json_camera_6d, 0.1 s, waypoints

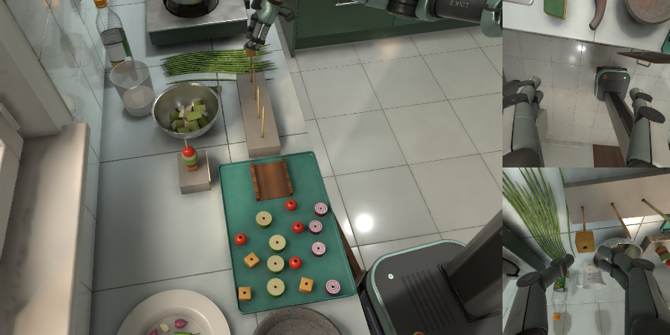R -3 -378 1226, -42 55 72, 8 82 -57, 35, tips 0 -27 145, 12 25 147, -12 26 147. L 381 386 615, 3 56 82, -25 -80 55, 126, tips 0 75 145, 12 -74 147, -12 -74 147. Base. Camera 1014, -3 -56 -82
{"right": {"position": [-0.003, -0.378, 1.226], "rotation": [0.903, 0.184, 0.389, 0.079, 0.818, -0.570], "gripper": 0.035, "thumb": [0.000, -0.027, 0.145], "index": [0.012, 0.025, 0.147], "middle": [-0.012, 0.026, 0.147]}, "left": {"position": [0.381, 0.386, 0.615], "rotation": [-0.969, 0.220, -0.115, -0.247, -0.795, 0.554], "gripper": 0.126, "thumb": [0.000, 0.075, 0.145], "index": [0.012, -0.074, 0.147], "middle": [-0.012, -0.074, 0.147]}, "base": [0.000, 0.000, 0.000]}

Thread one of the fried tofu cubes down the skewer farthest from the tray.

{"right": {"position": [-0.003, -0.379, 1.226], "rotation": [0.909, 0.278, 0.310, -0.043, 0.804, -0.593], "gripper": 0.009, "thumb": [0.000, -0.013, 0.145], "index": [0.012, 0.012, 0.147], "middle": [-0.012, 0.011, 0.147]}, "left": {"position": [0.381, 0.386, 0.614], "rotation": [-0.969, 0.220, -0.116, -0.247, -0.796, 0.553], "gripper": 0.126, "thumb": [0.000, 0.075, 0.145], "index": [0.012, -0.074, 0.147], "middle": [-0.012, -0.074, 0.147]}, "base": [0.000, 0.000, 0.000]}
